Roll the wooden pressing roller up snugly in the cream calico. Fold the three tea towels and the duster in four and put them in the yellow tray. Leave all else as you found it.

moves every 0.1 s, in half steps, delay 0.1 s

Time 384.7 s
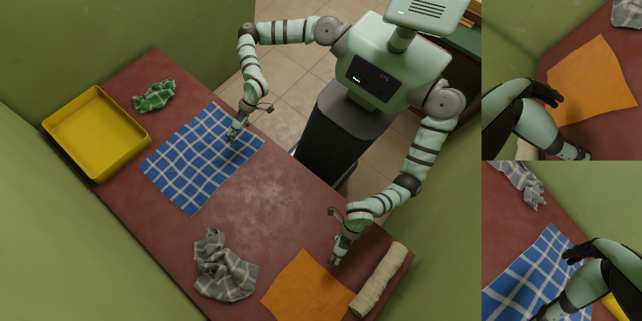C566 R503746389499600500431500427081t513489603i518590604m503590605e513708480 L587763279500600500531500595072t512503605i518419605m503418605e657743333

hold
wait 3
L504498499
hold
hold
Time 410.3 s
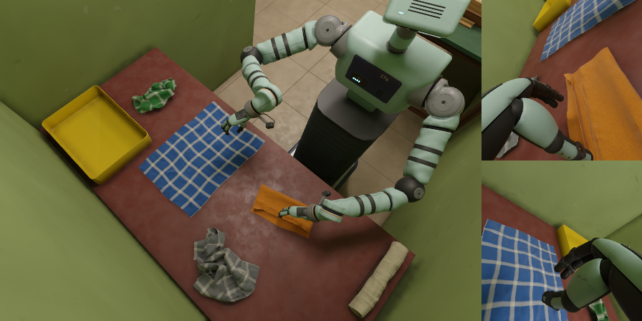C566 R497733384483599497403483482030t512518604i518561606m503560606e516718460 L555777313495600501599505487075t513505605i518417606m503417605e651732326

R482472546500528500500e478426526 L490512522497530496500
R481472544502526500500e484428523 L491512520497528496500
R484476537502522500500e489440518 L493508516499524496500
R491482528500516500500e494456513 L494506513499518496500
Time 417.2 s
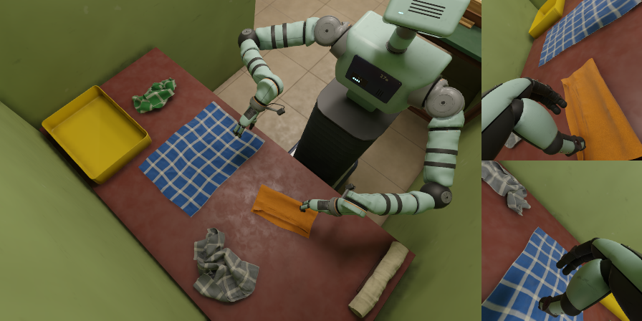C566 R510741385492600495426491433045t512511604i518569606m503568606e514712475 L575760314499600500599501488046t513490605i518431605m503432605e671723318

R531520480500468498500 L542470487500484498500
R531518480502468498500 L540470487502484500500
R531518480502468498500 L541470489502484500500
R531518478502468498500 L539472489500484500500
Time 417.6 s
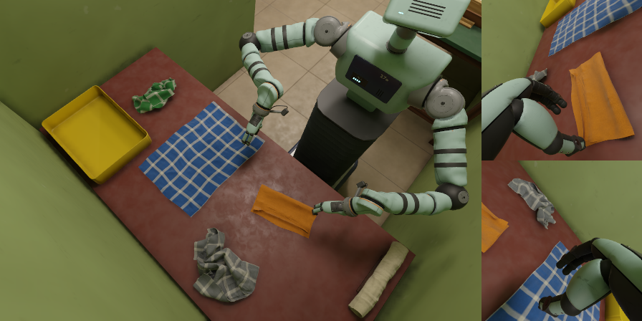C566 R517746381495600495445493417045t512511604i518569606m503568606e515716474 L584754311500600500600500501046t513490605i518431605m503432605e681719316

R531518480501468496500 L537474490500486500500
R531518480501468496500 L533476490500488500500
R531518480502468498500 L529476493500488500500
R531516480500466498500 L528476495500490500500
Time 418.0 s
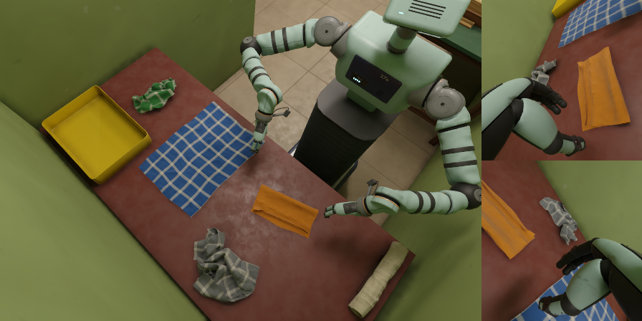C566 R523750376498600496464495407045t512511604i518569606m503568606e515718472 L591749309500600500599500510046t513490605i518431605m503432605e686715316

R531516480500468498500 L528476495500490500500
R531516480502468500500 L528478495500490500500
R531516478502468500500 L528478495500490500500
R531516478502468500500 L526478496500490500500
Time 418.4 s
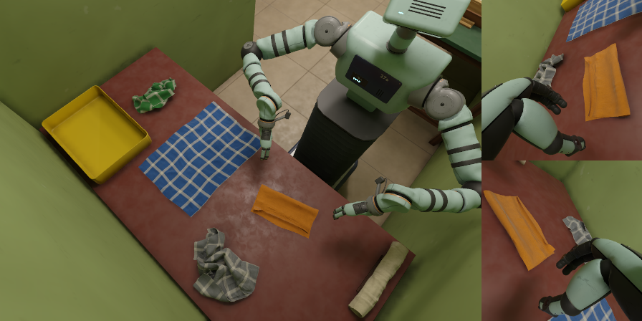C566 R530754372500600496489496401045t512511604i518569606m503568606e516721468 L597745307499600500598501518046t513490605i518431605m503432605e693711316

R531516480502468500500 L526480496502492498500
R531514480502468500500 L526480496502492498500
R531514480502468500500 L524480496500492500500
R533514480500468500500 L522480498500492500500
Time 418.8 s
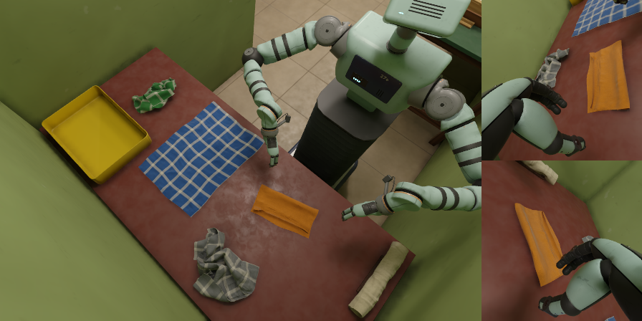C566 R537759367500600498514498401045t512511604i518569606m503568606e517723462 L602741306500600501597500525046t513490605i518431605m503432605e698706317

R533514478500468502500 L522480498500492500500
R533516478502468502500 L520482497500492500500
R535516478502468500500 L518484499500494500500
R537516477500468500500 L518484499500494500500
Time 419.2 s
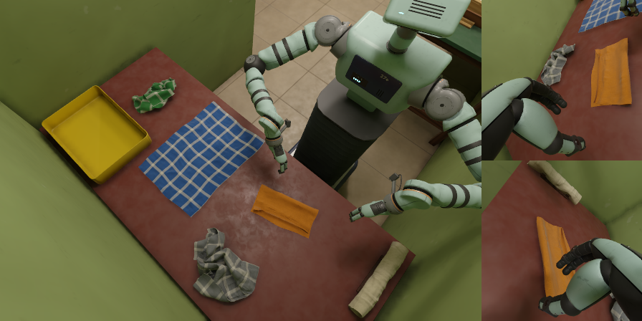C566 R544763361500600500538500408045t512511604i518569606m503568606e519725454 L607737305500600501595500531046t513490605i518431605m503432605e702702318

R536516475500468500500 L518484497500494500500
R536514473500468500500 L516486497500494500500
R538516473500468500500 L514486500500494500500
R540518473498468500500 L510486500500494500500
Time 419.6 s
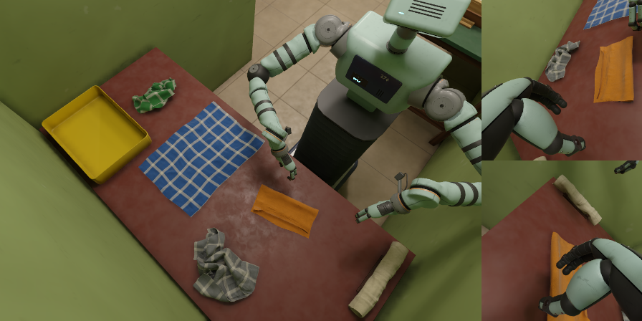C566 R552767355500600501560500420045t512511604i518569606m503568606e523727444 L611734304500600501593500536046t513490605i518431605m503432605e706698319

R542518470498468500500 L510488500500494500500
R545518468500468500500 L510490500
R547516467500468500500 L508490501500496500500
R543516470500472500500 L506490501
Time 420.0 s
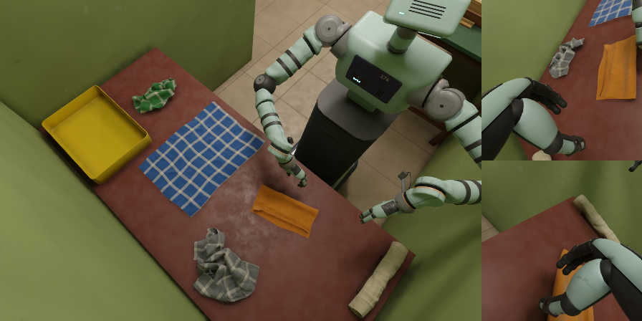C566 R563772347500600501580500440045t512511604i518569606m503568606e532729429 L613732303499600501592500540046t513490605i518431605m503432605e708695320

R538514471498476500500 L506490501498496500500
R529510479498482500500
R520504488500488500500
R511500496500494500500
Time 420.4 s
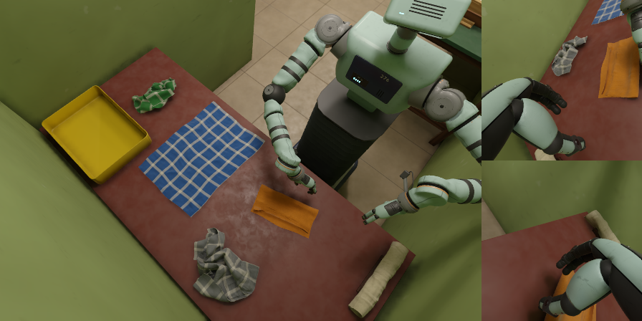C566 R570775341500600500589500454045t512511604i518569606m503568606e538729422 L614731303499600500591501542046t513490605i518431605m503432605e709694320

hold
L500496502
hold
hold
L501496504
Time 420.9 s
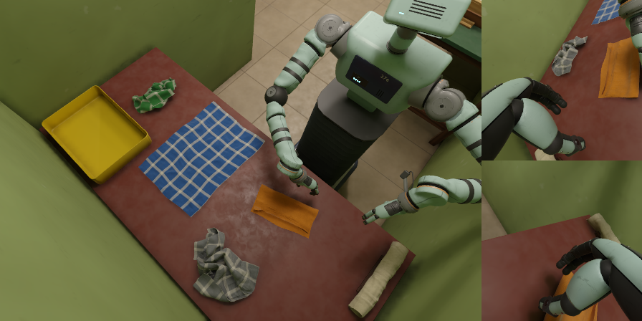C566 R571776341500600501590500456045t512511604i518569606m503568606e540728420 L614731302499600500591501542046t513490605i518431605m503432605e709694320

R496498503
hold
R499496504
hold
hold
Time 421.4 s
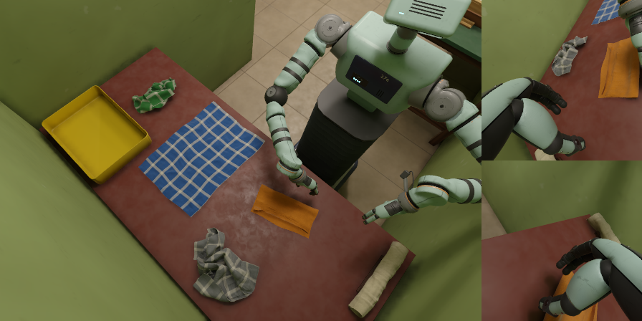C566 R571776341500600501590500456045t512511604i518569606m503568606e539728420 L614731303499600500591501542046t513490605i518431605m503432605e709694320

B501500500
B509498500
R498498502 B523496500
R494502499500500500500 L491500497502500498500 B536494499
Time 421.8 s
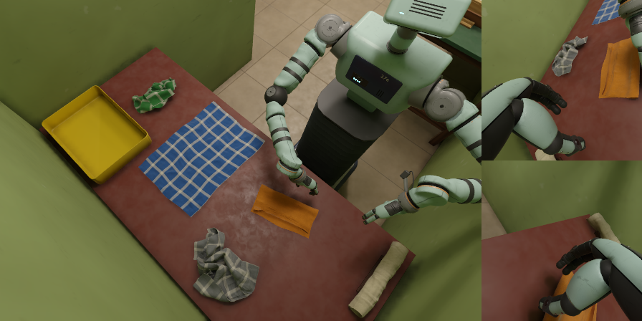C566 R570775340500600500590500456045t512511604i518569606m503568606e538728419 L614731302499600500591501542046t513490605i518431605m503432605e708694319

B544492499
B546491499
B541492500
R505492507 B530495500
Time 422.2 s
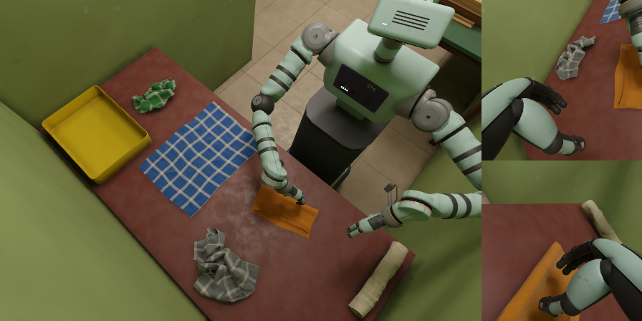C566 R554777329500600501590500456045t512511604i518569606m503568606e524728409 L597732290500600501591499542046t513490605i518431605m503432605e692694308

B514498500
hold
hold
hold
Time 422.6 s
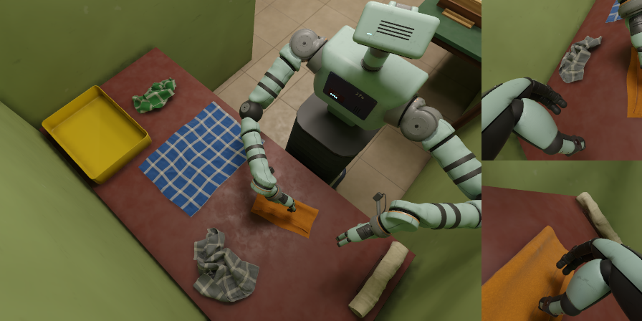C566 R549776325500600500590500456045t512511604i518569606m503568606e517728405 L592731286500600500591500542046t513490605i518431605m503432605e687693304

hold
hold
hold
hold
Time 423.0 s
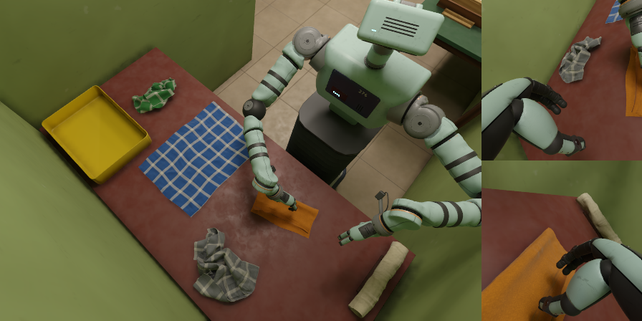C566 R548776324500600501590500456045t512511604i518569606m503568606e517728404 L591731286500600501591500542046t513490605i518431605m503432605e686694303

hold
hold
R502502500
R505508495
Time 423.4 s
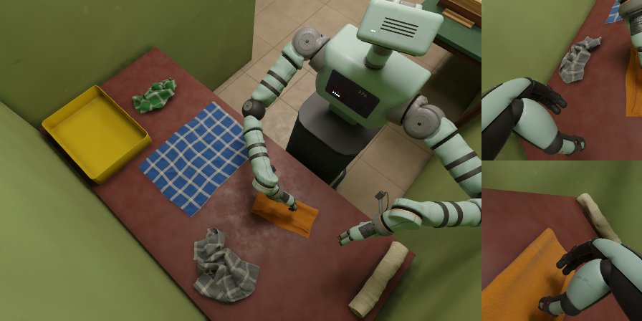C566 R549776325500600500590500456045t512511604i518569606m503568606e517728404 L592731286500600501591500542046t513490605i518431605m503432605e686694303

R511514492
R512522490
R513528492
R511532494
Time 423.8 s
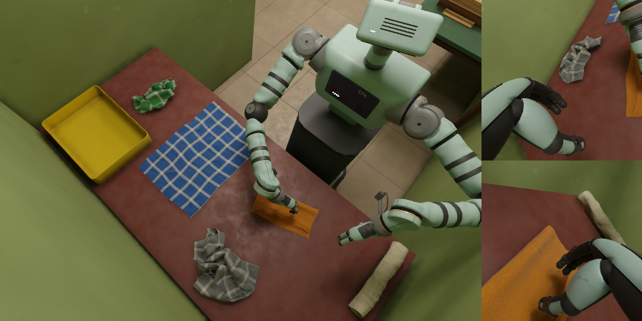C566 R550780322500600501590500456045t512511604i518569606m503568606e520730402 L592731286500600501591500542046t513490605i518431605m503432605e686694303

R508534497498498500500
R504530499
R500522502
R500512502
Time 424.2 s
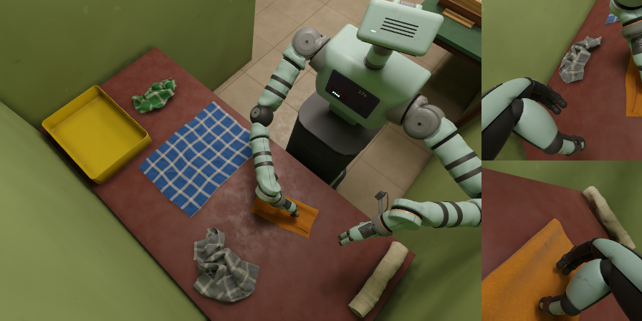C566 R552788321500600500590500457045t512511604i518569606m503568606e525732400 L592731286500600501591500542046t513490605i518431605m503432605e686694303

R500504502
hold
hold
R501498504
R501500504
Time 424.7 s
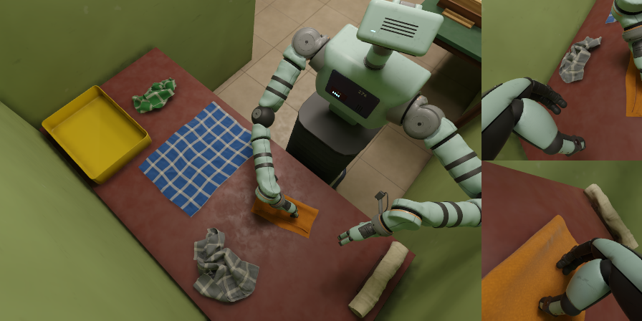C566 R552790321500600500590500457045t512511604i518569606m503568606e526733400 L592731286500600501591500542046t513490605i518431605m503432605e686694303

R501502504
R500502502
R500504502
R499504504m500501500
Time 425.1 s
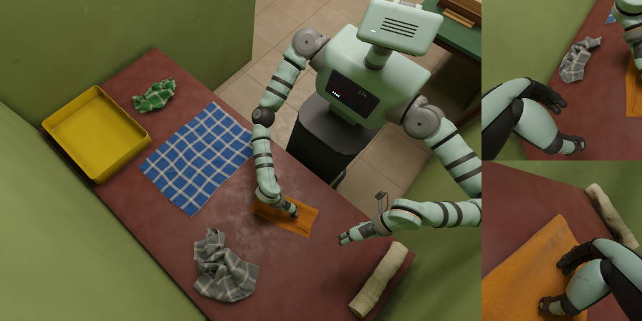C566 R552791321500600500590500457045t512511604i518569606m503568605e527733400 L592731286500600501591500542046t513490605i518431605m503432605e686694303

R499504504
Rt501499500
hold
Rm500501500
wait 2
Rt500505500i500495500m500496500
hold
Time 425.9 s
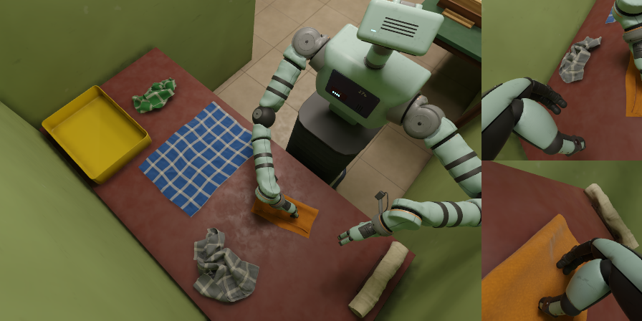C566 R552791321500600500590500457046t512510604i518569605m503568605e527733400 L592731286500600501591500542046t513490605i518431605m503432605e686694303

Rm500495500
Rt500505500i500495500m500496500
Ri500495500m500496500
Rt500504500i500495500m500496500
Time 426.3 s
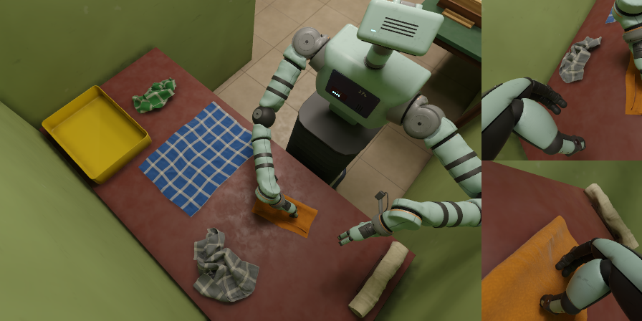C566 R552791321500600500590500456036t512514604i518564605m504563605e527733400 L592731286500600501591500542046t513490605i518431605m503432605e686694303

Rt500504500i500494500m500496500
Rt500504500m500496500
Rt500504500i500494500m500496500
Rt501505500i500494500m500496500
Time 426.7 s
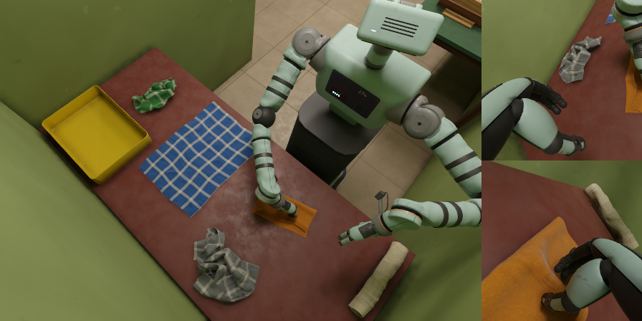C566 R552791321500600500590500456030t512517604i518560606m504559605e527733400 L592731286500600501591500542046t513490605i518431605m503432605e686694303

Ri500494500m500496500
Rt500505500i500494500m500496500
Rt500505500i500494500m500496500
R499504504t500505500i500494500m500496501
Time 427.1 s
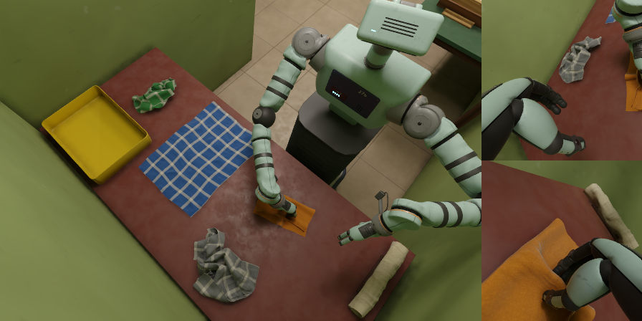C566 R552791321500600500590500456021t512520605i518554606m504554605e527733399 L592731286500600501591500542046t513490605i518431605m503432605e686694303

Rt500505500i500493500m500496501
Rt500505500i500493500m500495500
R499504504t500506500i500493500m500494500
R499504504t500506500i500494499m500494500
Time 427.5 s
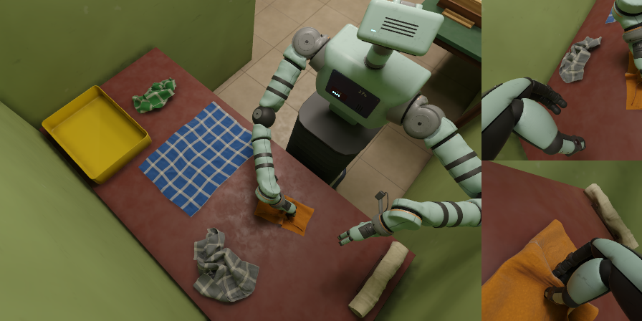C566 R552791321500600500590500456012t512524605i518548606m504549606e527733399 L592731286500600501591500542046t513490605i518431605m503432605e686694303

Rt501508499i500498498m500494499
R499504504t501503499m500493499
Rm500494499
Ri500501500
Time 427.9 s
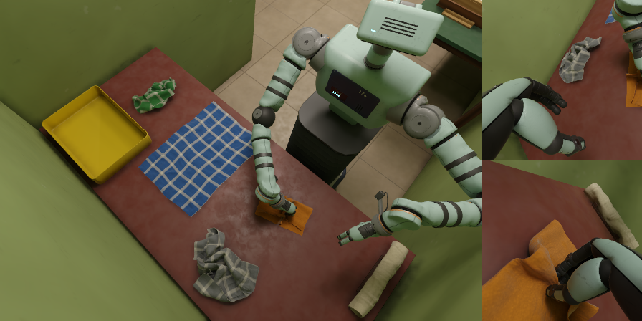C566 R552791321500600500590500457004t512527605i518545605m503543606e527733400 L592731286500600501591500542046t513490605i518431605m503432605e686694303

Rt502510497i500496499m500498498
Rt503524491i499488495m501494496
Rt505535482i498480489m501490493
R501502504t505536480i498480488m501489493
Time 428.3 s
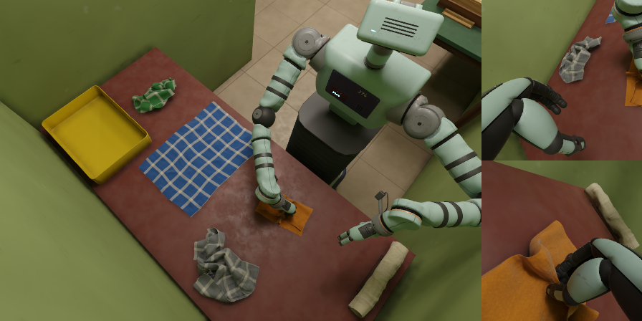C566 R552791321500600500590500457001t512529604i518543604m504542605e527733400 L592731286500600501591500542046t513490605i518431605m503432605e686694303

Ri498481489
R501504504m501488493
Rt506536480
Ri498480488m502487493
hold
R501502504
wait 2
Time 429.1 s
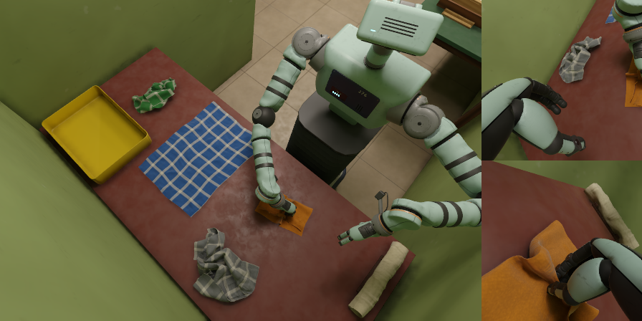C566 R552791321500600500590500457000t512530604i518543604m503543605e527733400 L592731286500600501591500542046t513490605i518431605m503432605e686694303

R501504504
hold
hold
hold
hold
R501502504
hold
hold
R501504504
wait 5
R500490502
R498482502
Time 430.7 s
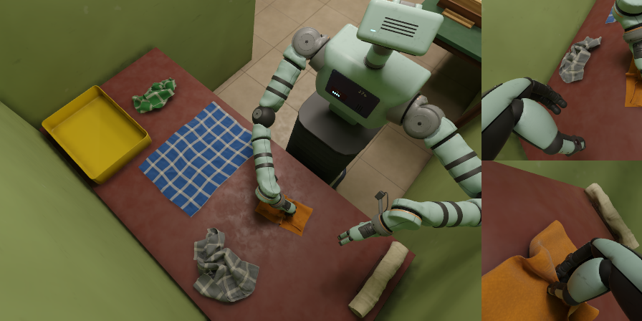C566 R552790321500600500590500457000t512530604i518543604m503543605e527733400 L592731286500600501591500542046t513490605i518431605m503432605e686694303

R498466502
R501450504502502498500
R501440504
R499436504500500500500
